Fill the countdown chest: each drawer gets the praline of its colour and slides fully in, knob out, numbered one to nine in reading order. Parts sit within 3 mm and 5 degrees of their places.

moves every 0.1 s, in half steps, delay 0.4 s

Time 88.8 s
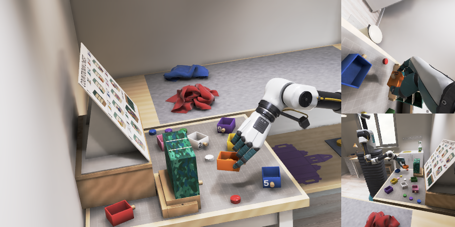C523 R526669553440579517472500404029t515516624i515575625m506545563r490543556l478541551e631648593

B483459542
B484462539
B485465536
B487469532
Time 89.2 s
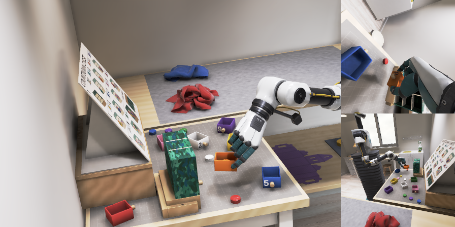C523 R524669553439579509485500401029t515516624i515575625m506545563r490543556l478541551e623648607

B488472529
B490477524
B491481520
B494486515
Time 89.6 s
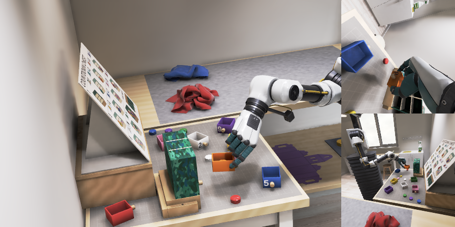C523 R522669554438579502496500400029t515516624i515575625m506545563r490543556l478541551e615648617

B496490510
B498495505
hold
hold
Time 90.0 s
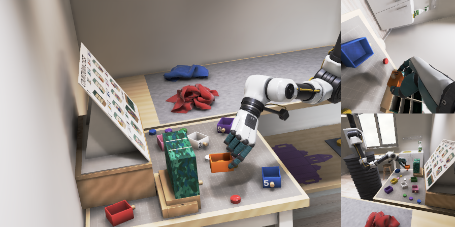C523 R521669554438579498503500400029t515516624i515575625m506545563r490543556l478541551e610648622

hold
hold
hold
hold
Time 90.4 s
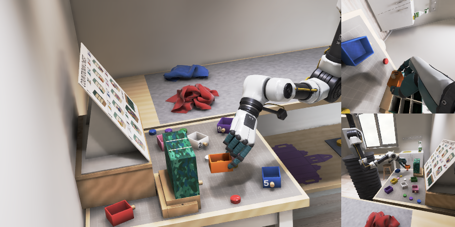C523 R521669553438579497504500400029t515516624i515575625m506545563r490543556l478541551e609648623

hold
hold
hold
hold
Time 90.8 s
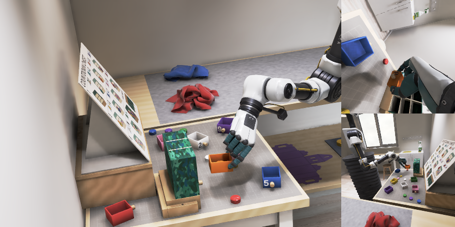C523 R521669553438579497504500400029t515516624i515575625m506545563r490543556l478541551e609648624

R502496499
hold
R502496499t502518497
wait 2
R491508494500506508500
R482520491499510518500
R474526489500512523500
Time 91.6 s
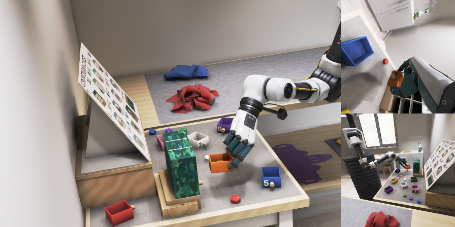C523 R521669553438579497504500400029t515516624i515575625m506545563r490543556l478541551e609648624

R472526489500512523500
R474518489501510519500
R477508492501506513500
R481500495
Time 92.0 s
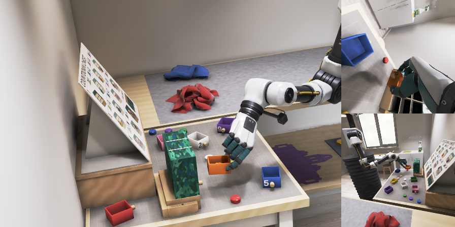C523 R518672552432574500500500400029t516516624i515575625m506545563r490543556l478541551e613650619

R484498496
R491500496
R495502495500500502500
R500506494
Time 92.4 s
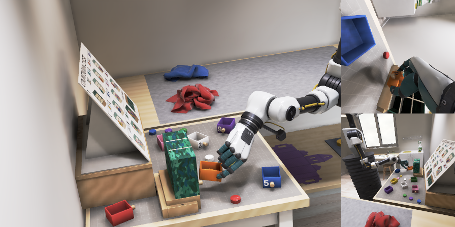C523 R512675551425566504494500400029t516516624i515575625m506545563r490543556l478541551e614650615

R500506494
R500502494
R499498498
R496494501501498496500
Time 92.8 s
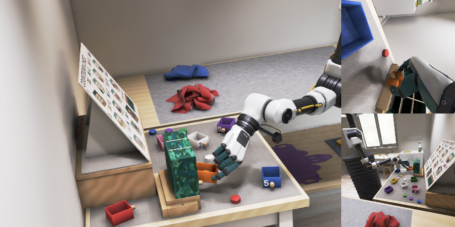C523 R510676550425566504494500400029t516516624i515575625m506545563r490543556l478541551e613650614

R491490502500494492500
R488486505500490484500
R486482507501486480500
R481480510501482478500
